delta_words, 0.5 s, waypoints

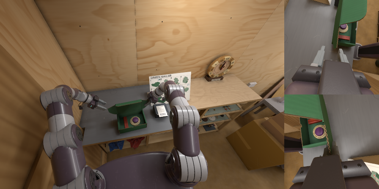R 33 754 561, -59 80 -11, -20 -1 98, 6. L -297 689 493, 59 79 14, 23 0 -97, 44. Base. Camera 1799, 0 75 67, 100 0 0

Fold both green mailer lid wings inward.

R down 1 tipaway 0 close 6 L right 11 down 16 near 10 tipaway 1 ccw 3 close 3 B500500500
